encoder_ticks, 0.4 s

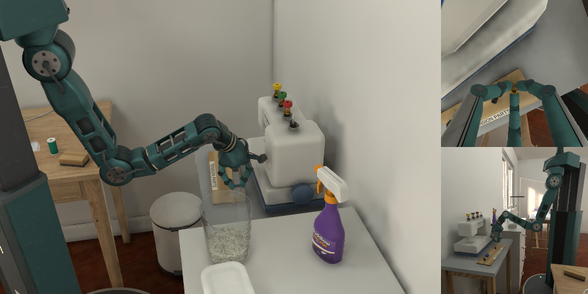R joints 43 11 104 16 -75 157, 418 -273 49, 5 -5 -100, -94 32 -6, 11, tips 0 -14 152, 11 6 152, -13 8 152. Torso joints 626. Base. Camera -475 -979 909, 64 55 -53, 62 -78 -5
2534,2177,3234,2224,1198,3835,11,0,-14,152,11,6,152,-13,8,152,626,0,0,2048

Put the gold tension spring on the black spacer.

2551,2114,3413,2258,1181,3808,0,0,-9,150,6,3,149,-10,6,150,626,0,0,2048
